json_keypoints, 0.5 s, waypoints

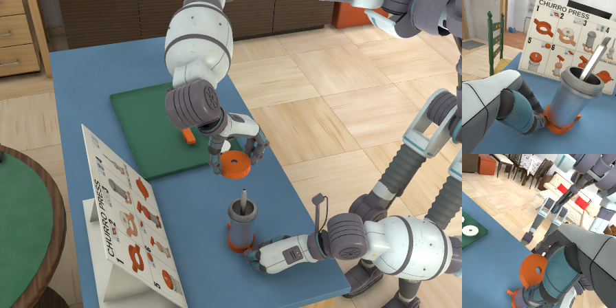R 663 -139 246, -1 -1 -100, -99 10 1, 67, tips 22 13 153, 34 101 155, 8 100 154. L 673 -35 19, 3 -71 -70, -100 -5 0, 0, tips 22 -48 153, 25 -70 155, 8 -56 78. Base. Camera 1216 551 1065, -46 -58 -67, -80 60 3
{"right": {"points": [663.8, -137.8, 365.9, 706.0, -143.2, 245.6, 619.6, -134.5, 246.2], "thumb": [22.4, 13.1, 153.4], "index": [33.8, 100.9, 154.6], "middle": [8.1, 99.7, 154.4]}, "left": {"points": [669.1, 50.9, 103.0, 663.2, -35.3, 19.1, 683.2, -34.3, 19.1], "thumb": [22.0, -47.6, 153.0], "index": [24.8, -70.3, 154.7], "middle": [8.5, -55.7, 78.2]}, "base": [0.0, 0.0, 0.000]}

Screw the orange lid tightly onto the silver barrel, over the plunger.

{"right": {"points": [672.6, -84.3, 343.5, 708.2, -81.6, 223.4, 636.5, -88.9, 223.6], "thumb": [24.3, 41.0, 149.4], "index": [32.5, 87.7, 153.4], "middle": [8.0, 85.9, 151.4]}, "left": {"points": [668.8, 51.2, 103.6, 663.0, -35.2, 19.8, 683.0, -34.1, 19.8], "thumb": [24.4, -60.5, 148.8], "index": [26.8, -57.3, 150.0], "middle": [8.4, -55.7, 78.2]}, "base": [0.1, -0.1, 0.000]}
